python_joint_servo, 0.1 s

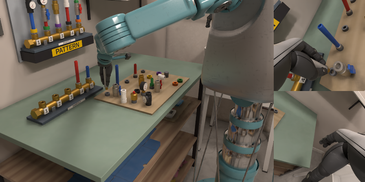R joints 17 39 3 144 39 -110 31, 378 -293 261, 0 0 -100, 100 0 0, 96, tips 15 -12 123, 21 106 124, 4 106 125. L joints 53 62 -74 94 55 -36 23, 504 331 75, 0 1 -100, -95 32 0, 7, tips 15 -36 124, 22 -57 126, 4 -58 125. Torso joints 375. Base. Camera -410 901 529, 70 -57 -42, -64 -77 -1
right.servo_j([0.293, 0.674, 0.050, 2.509, 0.676, -1.921, 0.537])
right.gripper.move(0.096)
right.move_thumb(0.015, -0.012, 0.123)
right.move_index(0.021, 0.106, 0.124)
right.move_middle(0.004, 0.106, 0.125)
left.servo_j([0.928, 1.088, -1.289, 1.642, 0.957, -0.622, 0.401])
left.gripper.move(0.007)
left.move_thumb(0.015, -0.036, 0.124)
left.move_index(0.022, -0.057, 0.126)
left.move_middle(0.004, -0.058, 0.125)
torso.move(0.375)
base.move(0.000, 0.000, 0.000)

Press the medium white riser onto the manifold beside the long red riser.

left.servo_j([1.002, 1.159, -1.234, 1.735, 1.012, -0.752, 0.438])
left.gripper.move(0.000)
left.move_thumb(0.016, -0.047, 0.121)
left.move_index(0.021, -0.048, 0.123)
left.move_middle(0.004, -0.055, 0.124)
